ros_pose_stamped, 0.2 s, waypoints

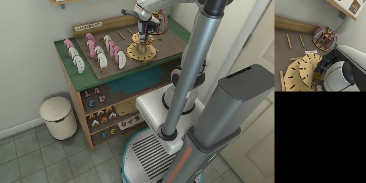R 534 -63 1010, 0 1 -100, 65 -76 -1, 17, tips 21 48 176, 34 87 178, 9 86 177, -14 57 93, -30 55 84. Base. Camera -336 526 1699, 55 -37 -75, -49 -87 7
pose: {position: {x: 0.5337, y: -0.0632, z: 1.0103}, orientation: {x: -0.937, y: -0.349, z: -0.003, w: 0.005}}
gripper: {position: 0.0174}
thumb: {thumb_x: 0.0213, thumb_y: 0.0479, thumb_z: 0.1762}
index: {index_x: 0.0338, index_y: 0.0871, index_z: 0.1780}
middle: {middle_x: 0.0087, middle_y: 0.0863, middle_z: 0.1773}
ring: {ring_x: -0.0139, ring_y: 0.0568, ring_z: 0.0931}
little: {little_x: -0.0301, little_y: 0.0554, little_z: 0.0839}
base: {forward: 0.0000, left: 0.0000, turn_left: 0.000}

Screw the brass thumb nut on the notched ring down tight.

pose: {position: {x: 0.5343, y: -0.0635, z: 1.0100}, orientation: {x: -0.988, y: -0.153, z: 0.001, w: 0.002}}
gripper: {position: 0.0000}
thumb: {thumb_x: 0.0221, thumb_y: 0.0573, thumb_z: 0.1734}
index: {index_x: 0.0327, index_y: 0.0817, index_z: 0.1769}
middle: {middle_x: 0.0087, middle_y: 0.0819, middle_z: 0.1761}
ring: {ring_x: -0.0139, ring_y: 0.0568, ring_z: 0.0895}
little: {little_x: -0.0291, little_y: 0.0560, little_z: 0.0798}
base: {forward: 0.0001, left: -0.0001, turn_left: 0.000}
